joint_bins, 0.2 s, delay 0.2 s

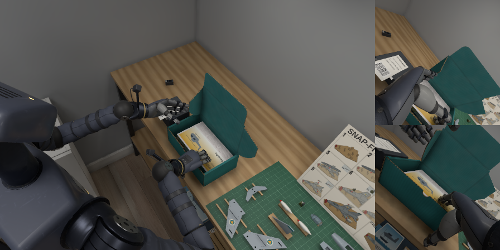R joints 28 30 -60 117 -11 -85 71, 504 -107 879, 28 -4 -96, 95 -14 29, 96, tips 15 -12 123, 21 105 124, 4 108 125, -13 107 121, -28 105 102. L joints 27 26 -37 111 24 -45 110, 588 13 1035, 29 -93 -22, -90 -35 26, 96, tips 15 13 123, 21 -105 124, 4 -106 125, -13 -107 122, -28 -103 103. Torso joints 739. Base. Camera 26 -460 1837, 51 40 -76, 61 -79 -1

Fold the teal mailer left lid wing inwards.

128 128 128 130 126 127 128 234 128 128 128 128 128 128 128 128 128 128 128 128 128 128 128 127 128 128 129 126 129 128 255 128 128 128 128 128 128 128 128 128 128 128 128 128 128 128 128 128 128 128
